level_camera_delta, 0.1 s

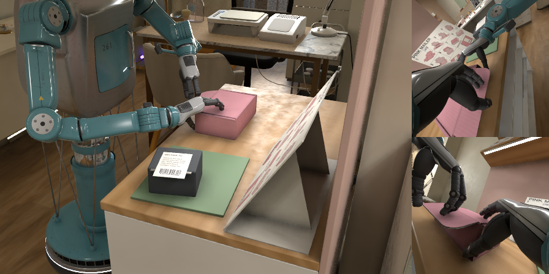R 8 613 1300, 49 64 59, 75 -66 9, 92, tips 15 -7 124, 21 100 126, 4 100 125. L -49 590 1394, 3 100 -2, -35 3 94, 40, tips 15 -20 125, 21 -75 126, 4 -75 124. Base. Camera 1486, 0 47 88, 100 -1 0

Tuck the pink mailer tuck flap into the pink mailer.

R501501500500500500498t499500500i500500500m501497501 L499506501501500500499t500500500i500500500m500500502 B500500500
